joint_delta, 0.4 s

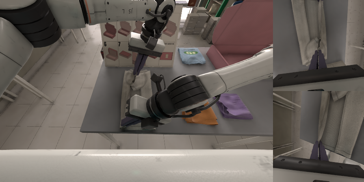R joints 93 33 -101 140 -110 50 -65, 259 43 836, 2 56 -83, -3 -83 -56, 4. L joints 104 -5 -104 63 -77 97 -112, 494 1 878, 0 27 -96, -5 96 27, 4. Torso joints 259. Base. Head 0 55. Camera 142 0 1217, 57 0 -82, 0 -100 0

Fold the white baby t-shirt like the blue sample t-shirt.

R454585464526422414464502 L468418475411486507513502 T501 B500500500
